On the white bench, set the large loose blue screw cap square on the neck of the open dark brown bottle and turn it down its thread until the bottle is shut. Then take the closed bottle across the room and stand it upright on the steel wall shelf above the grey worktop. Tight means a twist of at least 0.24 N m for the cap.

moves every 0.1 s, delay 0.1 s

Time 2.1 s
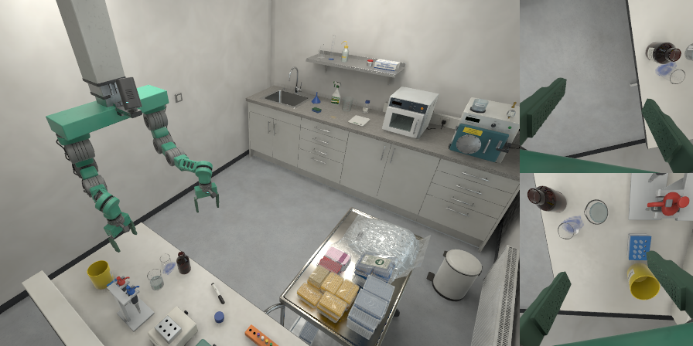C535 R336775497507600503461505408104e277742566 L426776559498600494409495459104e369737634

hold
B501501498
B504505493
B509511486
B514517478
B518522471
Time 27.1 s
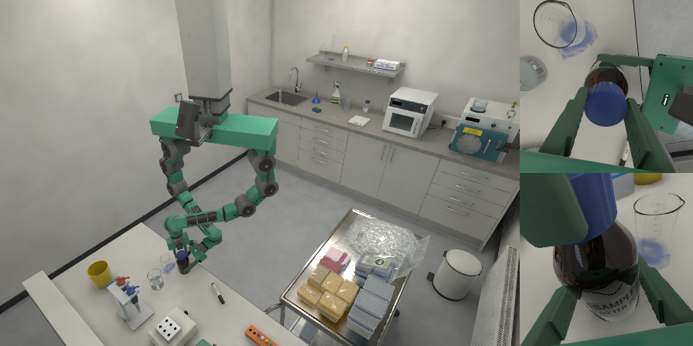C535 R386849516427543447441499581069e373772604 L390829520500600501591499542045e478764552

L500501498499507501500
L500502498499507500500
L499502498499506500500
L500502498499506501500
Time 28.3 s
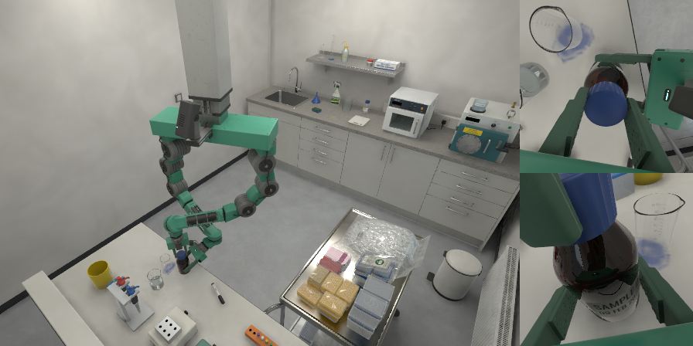C535 R386849516427543447441500581068e373772604 L390829520500600501593500536045e478764552

hold
hold
hold
L500498500
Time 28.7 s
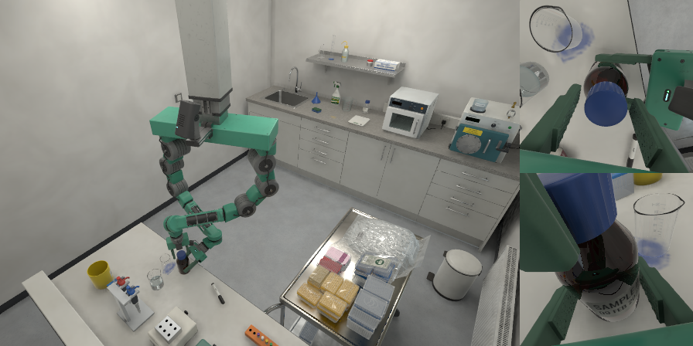C535 R386849516427543447441499581068e373772604 L390829520500600501593499536064e478764552

L500487500
L501473499
L503460496497500501500
L507454492493500501500
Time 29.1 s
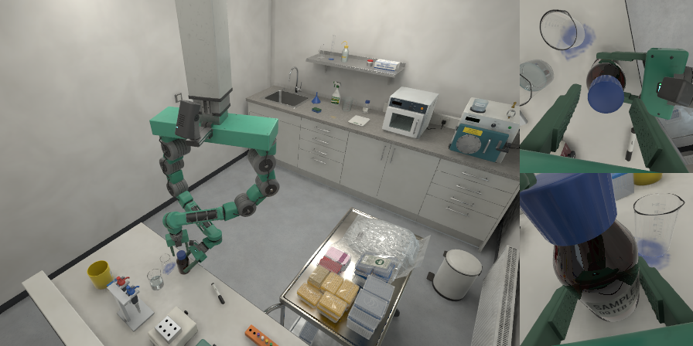C535 R386849516427543447442499581068e373772604 L390819519500600499593501536064e479762552

L515452486489500502500
L524456479487500502500
L532463473485499503500
R501498500 L536468468484499503500
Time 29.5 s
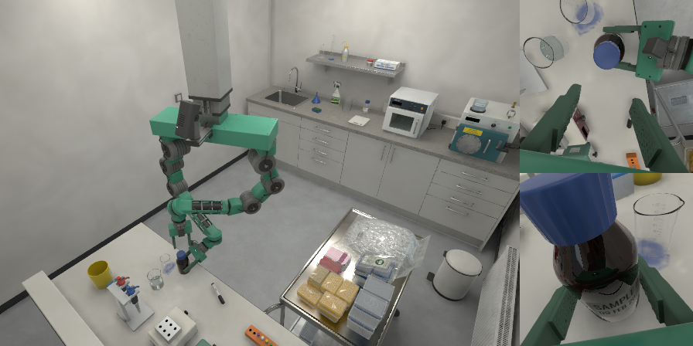C535 R386849516426543447442499581068e373772604 L400800511495598480593512535064e488760556

R501487500 L539471466483499503500
R500472499 L539471465482499504500
R499459499 L539471466481499504500
R498451498 L539471466481499503500
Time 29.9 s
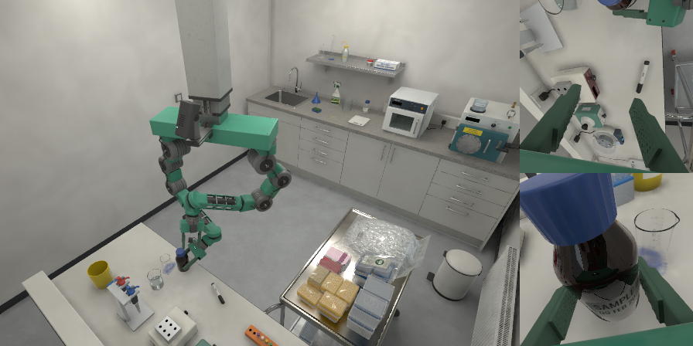C535 R386839516427544447441499581068e370770608 L416787496490589456591526532064e504761562

R494447496499501501500 L539470466481499503500
R491447495499502501500 L539470466481499504500
R488447493500504501500 L540470466482499504500e528500522
R485448492500505501500 L540470467483499503500
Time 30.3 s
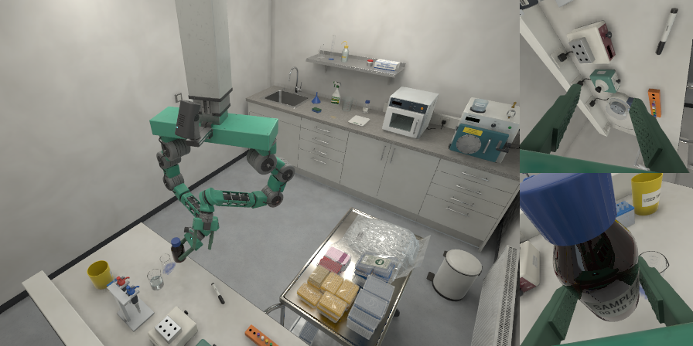C535 R382817514426544450444499583068e367766613 L433774482486574434589539524064e517761571

R481448489499505501500 L539469468484499503500
R479450489499506501500 L538471470485499503500
R477452487499506501500 L534474473488499503500
R475454485500506501500 L529478477491499502500
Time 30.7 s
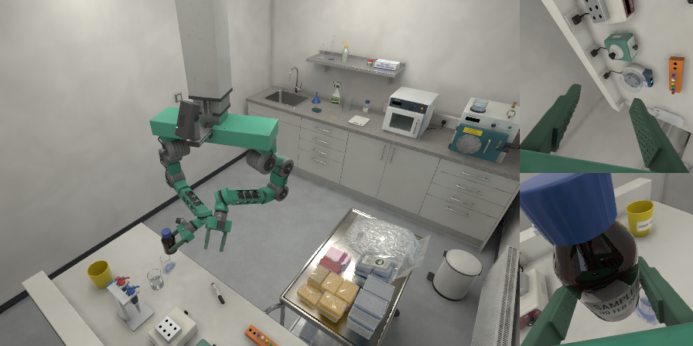C535 R374796510422543456450500587068e370764616 L449761470483558420587547516064e522759582

R472454484500507501500 L522483483494499501500
R470456483499507501500 L516489488496499500500
R470458483499507501500 L509494493
R469458483500507500500
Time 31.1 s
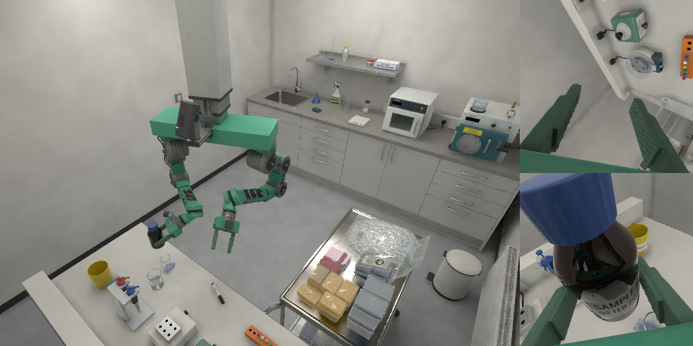C535 R361777503417543464460499591068e379765613 L457756464484553417586548514064e520759586

R469457482499507500500
R469458482499507501500e509500484 Le497512496
R469458482500508501500e513495465
R469458481500508501500e511496459 L499500500
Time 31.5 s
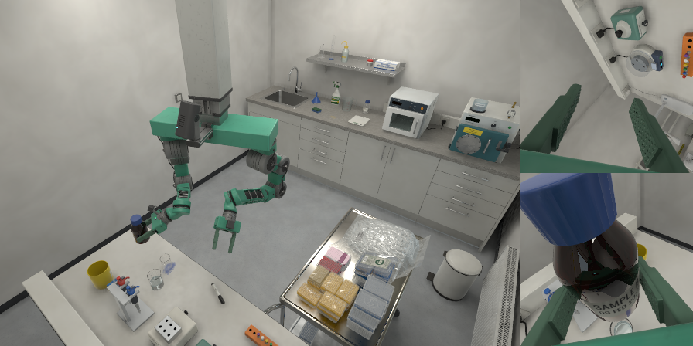C535 R347760496414543473470499595068e385764600 L457756464484553417586549514064e520761585

R470457480499507500500e507496456
R469459483500507500500
R469457482500507501500
R470457482500507501500
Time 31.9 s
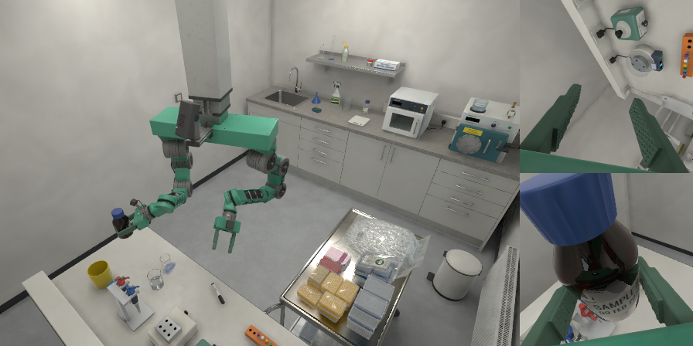C535 R334742488411543482480499598068e387761581 L457756464484553417586548514064e520761585

R470457482499506501500
R469457481499506501500
R470458481500505500500
R470457482500505500500
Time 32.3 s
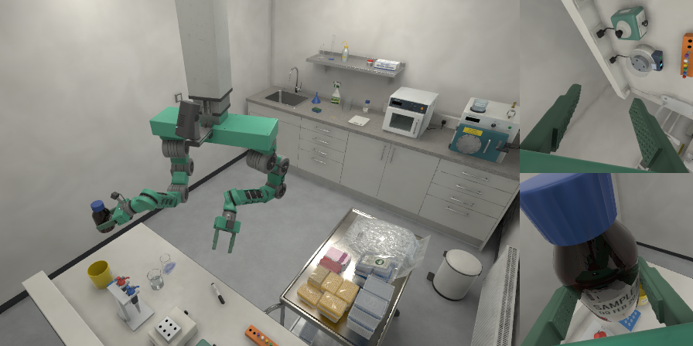C535 R321724480410543491489499599068e384753562 L457756464484553417586548514064e520761585

R470458482499505501500
R471459482499504501500
R475464483
R478468485500501501500
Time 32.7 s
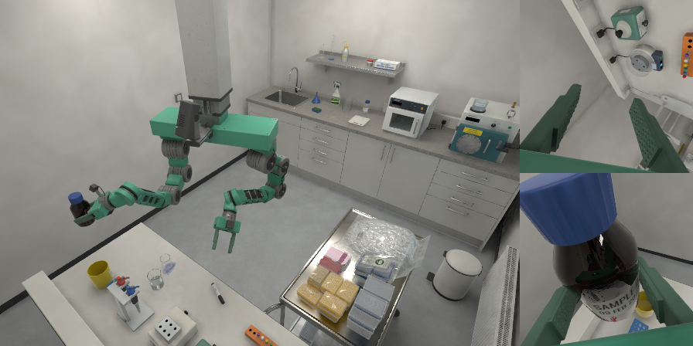C535 R309707473410543496495500600068e379741547 L457756464484553417586548514064e520761585

R482475488
R488481491
R494490495
hold
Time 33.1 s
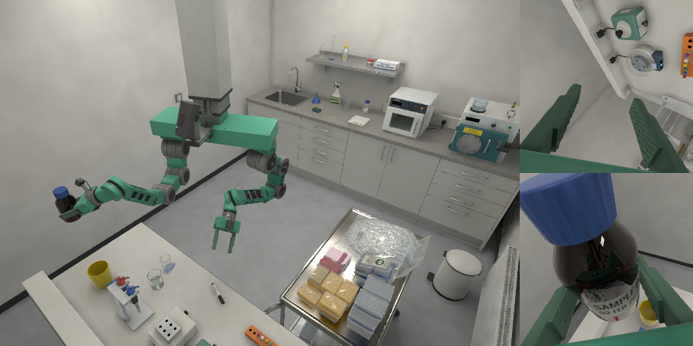C535 R303699470409542497496499600068e376735541 L457756464484553417586548514064e520761585

R500500499500500500500
hold
hold
B497499497
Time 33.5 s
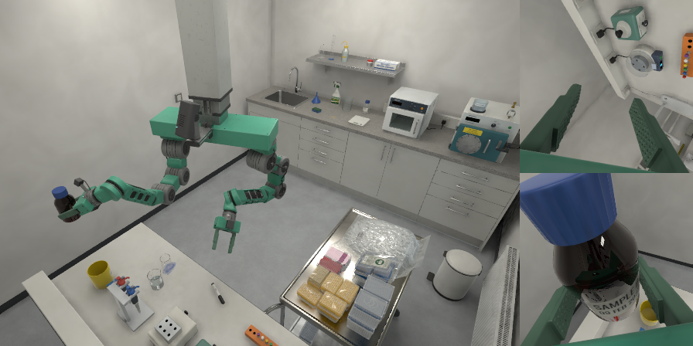C535 R303700470410543497496499600068e376735541 L457756464484553417586548514064e520761585

B492497491
B486495485
B480494479
B473492473
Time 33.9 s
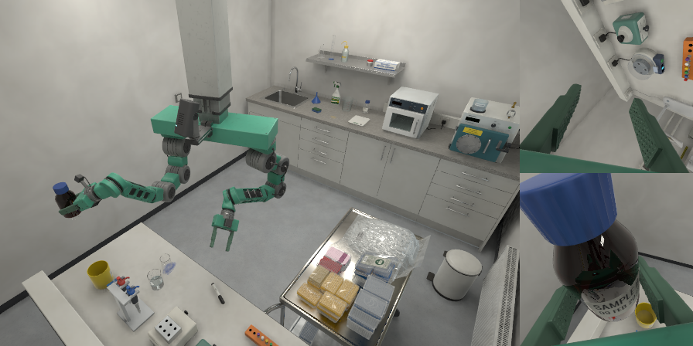C535 R299700481410543500500499600068e374735550 L452756469481553417587548510064e520761588

B468490467
B463489462
B458488456
B453487451
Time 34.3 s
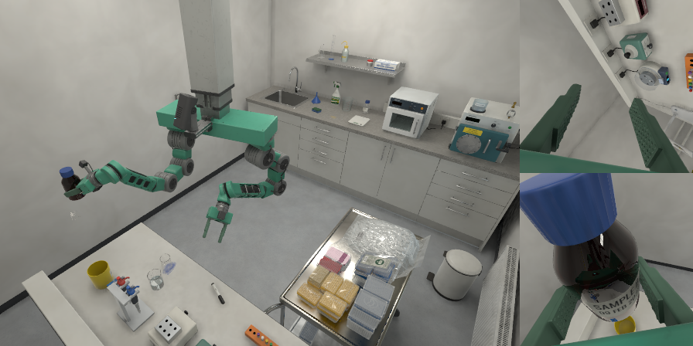C535 R289700514410543510511500599068e372735574 L440756485471553420588548501064e521761595

B449485446
B445484442
B441484439
B438483436
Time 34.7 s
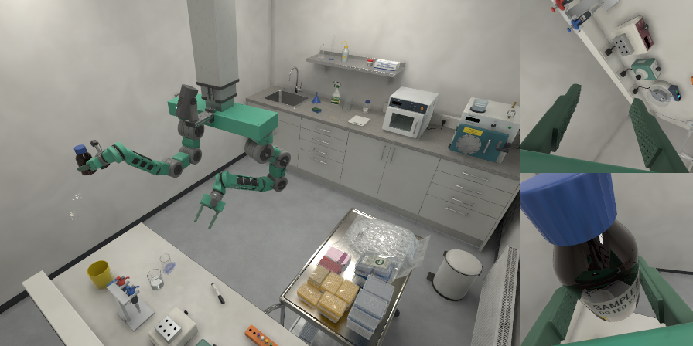C535 R281700566413543526528499596068e373735611 L425756512458553426586548486064e524761606

B435482433
B432482430
B431482428
B430482427
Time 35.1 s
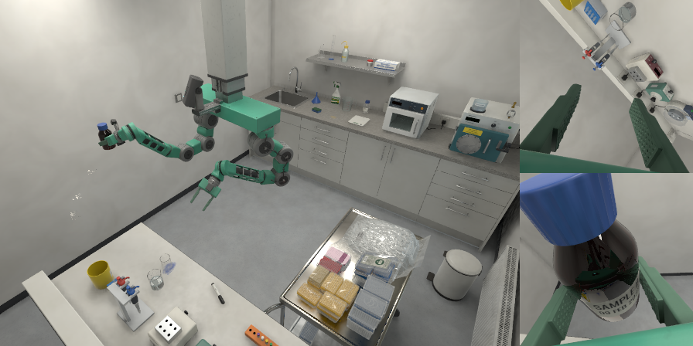C535 R284700631420543543547499588068e383735655 L414756548444553437582548468064e530761619

B429481427
B428481426
B428481426
B429482426
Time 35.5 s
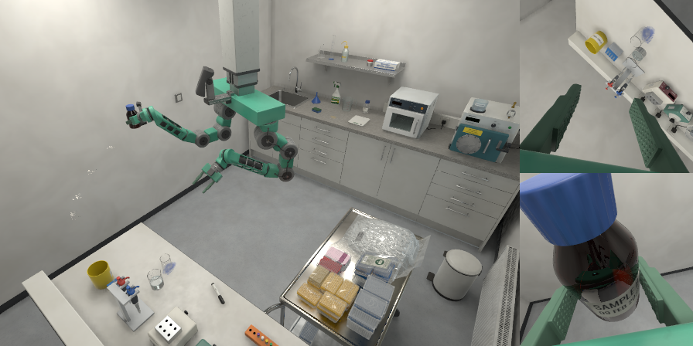C535 R302700696432543560566500575068e404735698 L410756587431553451572548451064e539761631

B431482428
B432482429
B435482432
B438483435
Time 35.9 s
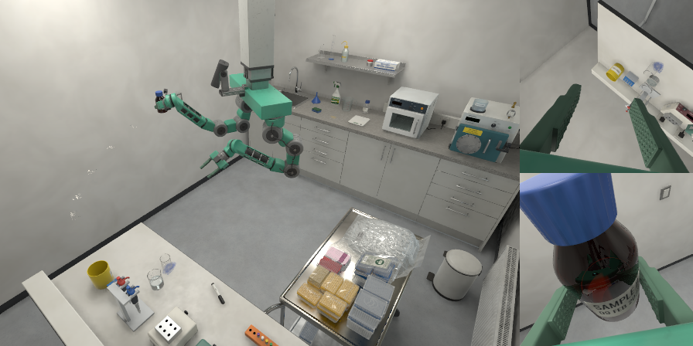C535 R332700754446543573580499560068e432735734 L414756624422553466560548437064e550761640

B441484439
B444484442
B448485446
B453487451
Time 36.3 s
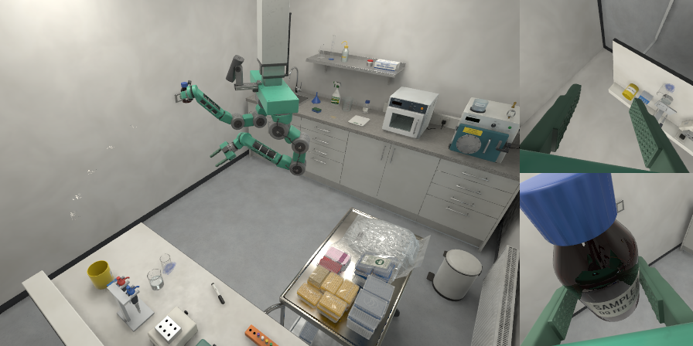C535 R366700796460543581589499545068e461735759 L424756654417553480548548427064e560761646

B458488456
B463489461
B468490466
B473492472
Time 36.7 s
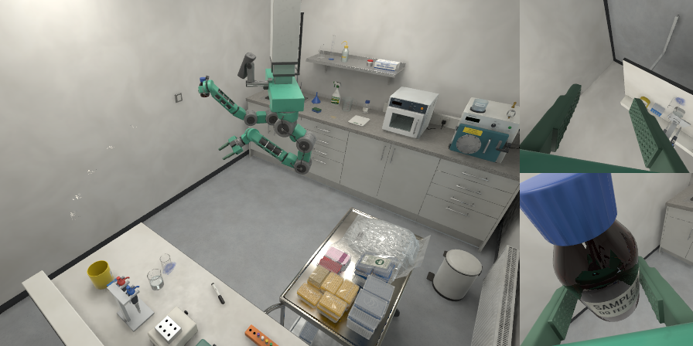C535 R393700821470543585594499534068e483735773 L434756673416553491539548422064e568761648

B479493478
B485495484
B491497491
B497499496
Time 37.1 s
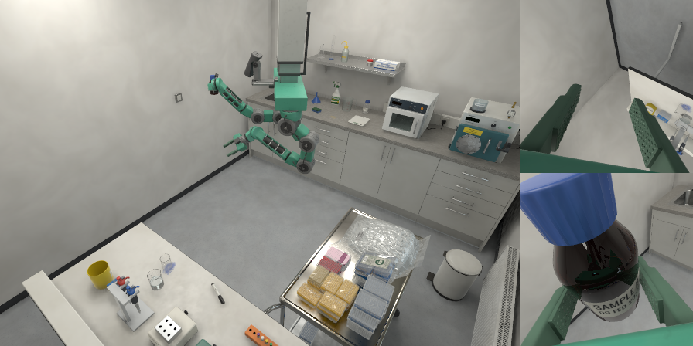C535 R406700831474543587596499529068e493735778 L439756681415553495535548420064e571761649

B500496496
B501491491
B501484485
B501478478
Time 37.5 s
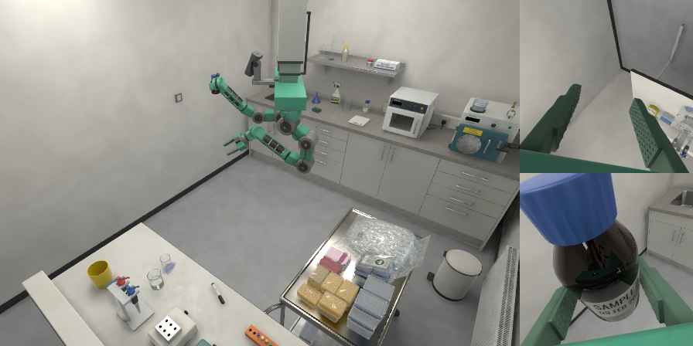C535 R408700837477543587597499526068e494735783 L437756686415553497533548419064e569761652

B501472471
B502466465
B502460460
B501455455
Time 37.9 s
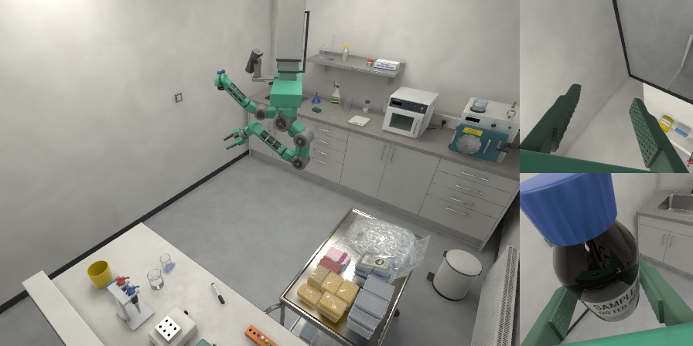C535 R421700864485543589599500516068e501735801 L434756711415553506525548416064e562761664

B501451450
B501447446
B502442441
B501438438
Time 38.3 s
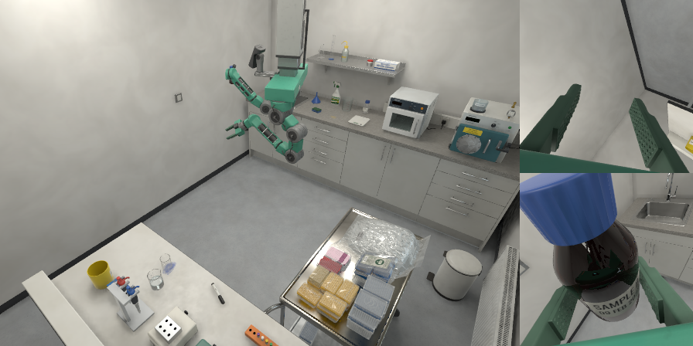C535 R446700905500543590600499500068e515735830 L435756752417553519511548413064e553761685

B501435435
B501432431
B501431429
B500429428
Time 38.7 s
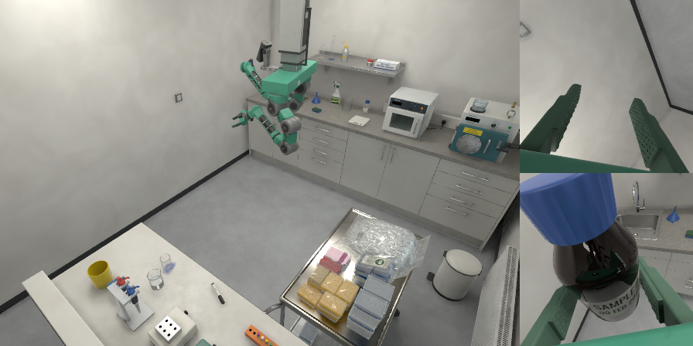C535 R487700951518543589598500480068e539735863 L445756803423553536493548413064e547761712

B500427425
B500425424
B501425424
B501427426
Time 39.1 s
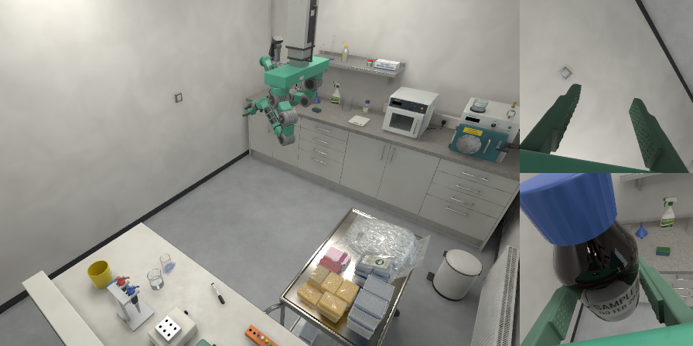C535 R542700989538542582591500458068e573735892 L468756855433553552473548417064e547761743

B501427426
B500429428
B500430429
B501433431
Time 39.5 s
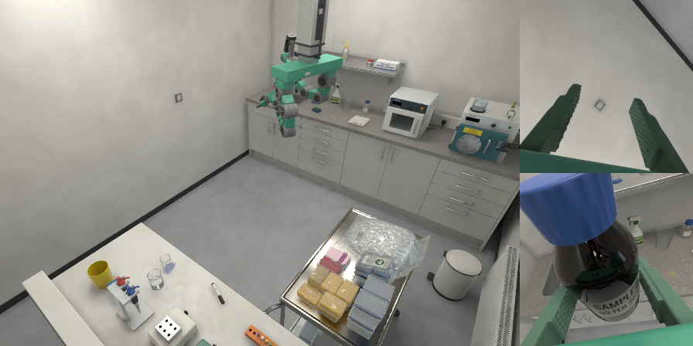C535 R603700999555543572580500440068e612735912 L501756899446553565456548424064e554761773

B501436435
B501440439
B501443442
B502448447
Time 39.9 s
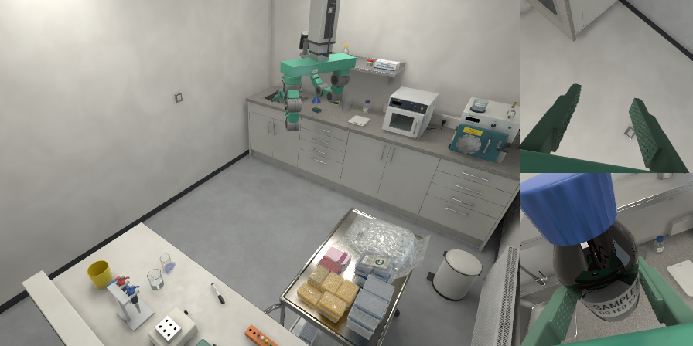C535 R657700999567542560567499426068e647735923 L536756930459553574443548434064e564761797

B502452451
B501457456
B501462461
B502468468
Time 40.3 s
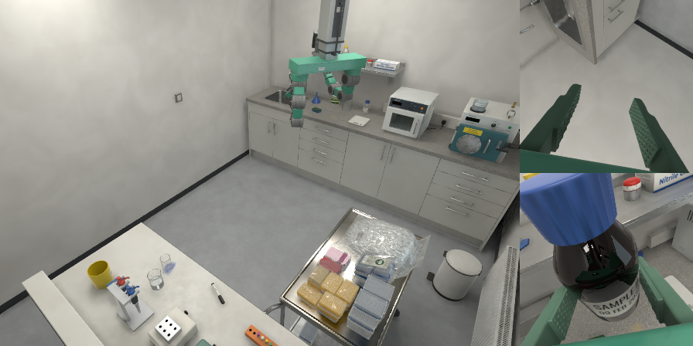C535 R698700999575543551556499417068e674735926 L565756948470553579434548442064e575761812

B502474474
B501480480
B500487486
B500493492
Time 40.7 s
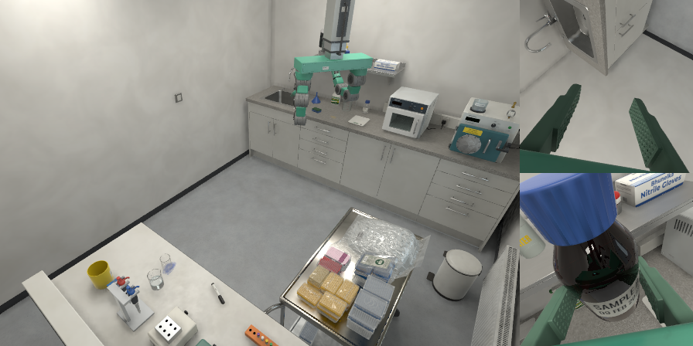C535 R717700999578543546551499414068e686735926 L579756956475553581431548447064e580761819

hold
hold
hold
hold
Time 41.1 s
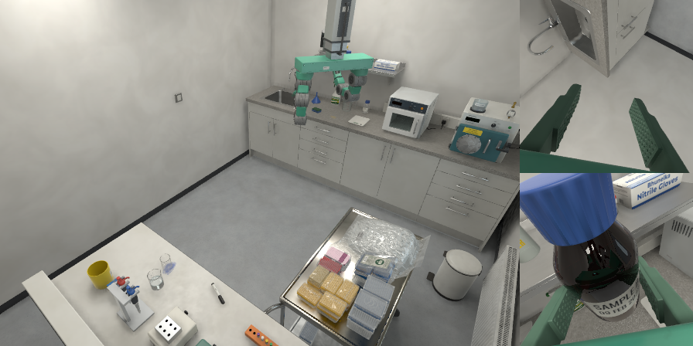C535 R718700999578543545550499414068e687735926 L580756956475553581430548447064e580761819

hold
R507500509500498500500
R515500520500496500500
R523500530500493500500
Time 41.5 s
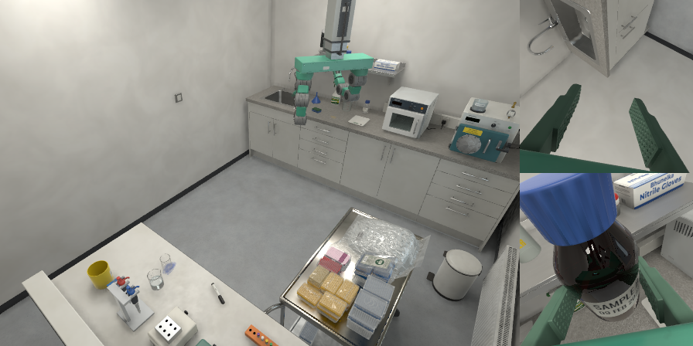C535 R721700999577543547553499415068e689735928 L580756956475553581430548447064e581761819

R527500537501489500500
R530501541501487500500
R531501542501486500500
R531500543501486499500
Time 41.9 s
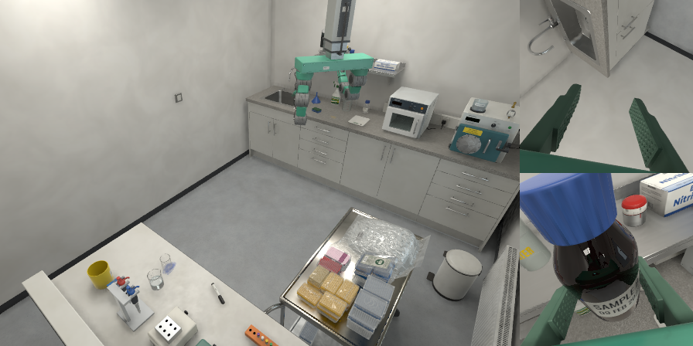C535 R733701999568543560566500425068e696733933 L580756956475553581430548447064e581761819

R531500543501486499500
R530501541501488500500
R529502538501491500500
R525505532
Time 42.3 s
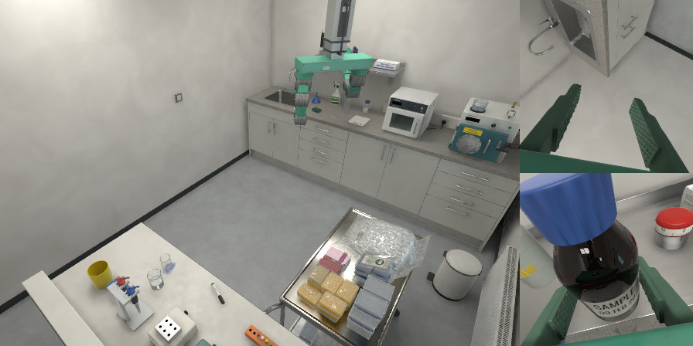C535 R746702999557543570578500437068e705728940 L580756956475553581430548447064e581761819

R520508525500498500500
R514511517
R509510511
R504506505
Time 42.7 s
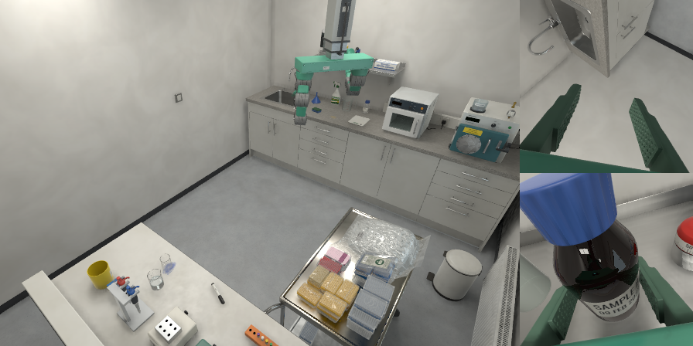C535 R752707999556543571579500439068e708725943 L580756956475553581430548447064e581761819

hold
hold
hold
hold
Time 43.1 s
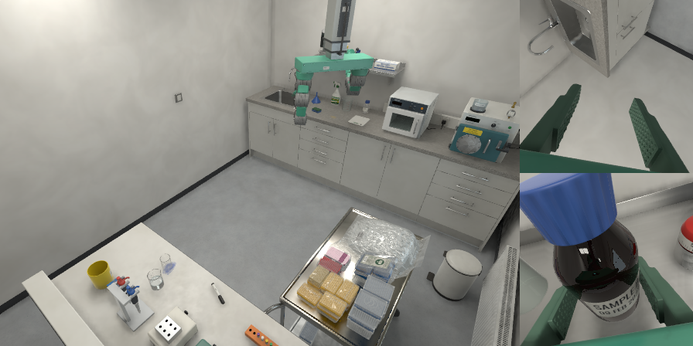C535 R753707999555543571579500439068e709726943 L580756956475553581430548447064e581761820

R500501500
R500503500
R500504500
R500503501
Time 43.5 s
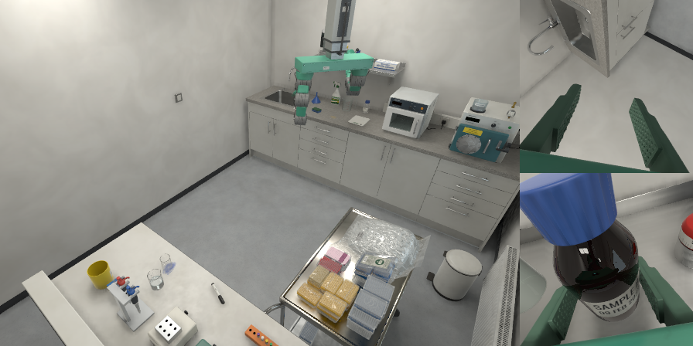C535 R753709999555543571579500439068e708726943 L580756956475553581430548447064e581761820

R500502501
R500503500
R500505500
R500499500500500500500
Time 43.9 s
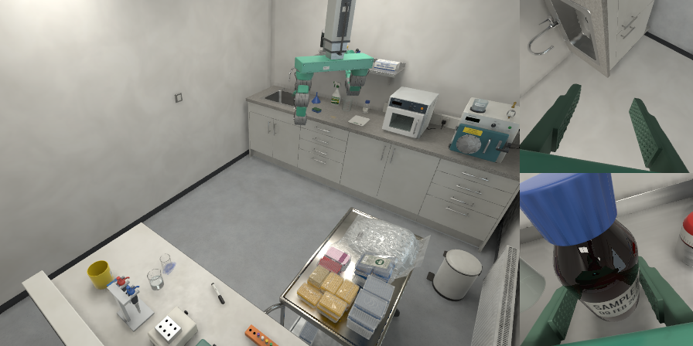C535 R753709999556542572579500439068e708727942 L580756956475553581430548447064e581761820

hold
hold
hold
hold
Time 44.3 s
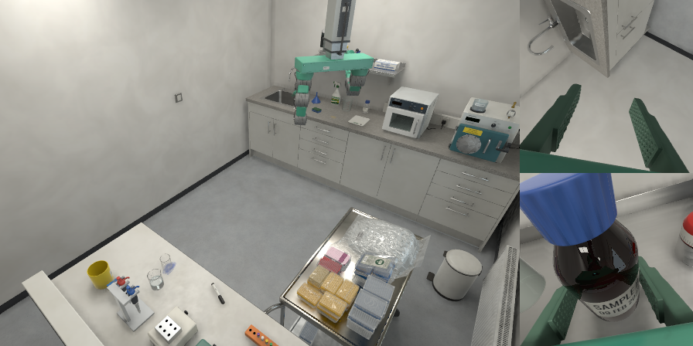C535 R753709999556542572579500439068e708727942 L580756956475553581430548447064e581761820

hold
R500500500500500500521
hold
hold
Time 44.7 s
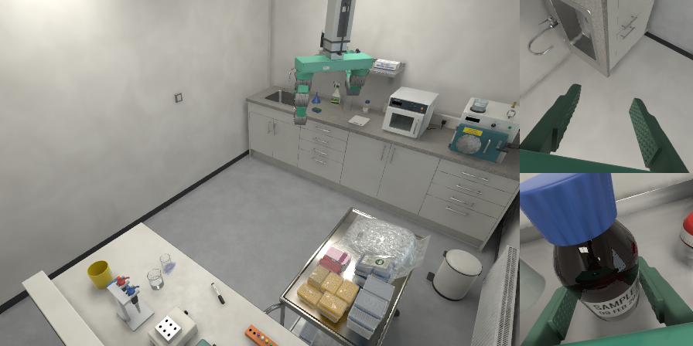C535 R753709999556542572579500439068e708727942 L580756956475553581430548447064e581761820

hold
hold
hold
hold
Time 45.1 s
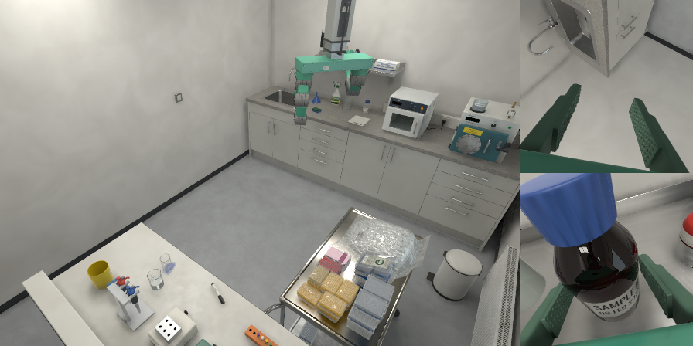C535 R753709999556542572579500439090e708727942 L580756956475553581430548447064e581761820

hold
R499500499
R494500493
R488499485
R481500477
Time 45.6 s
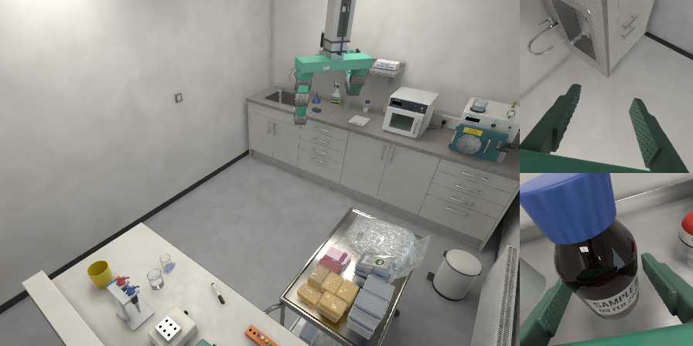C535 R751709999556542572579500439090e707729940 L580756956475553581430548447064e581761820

R477498471
R475497468
R476496469
R479496473
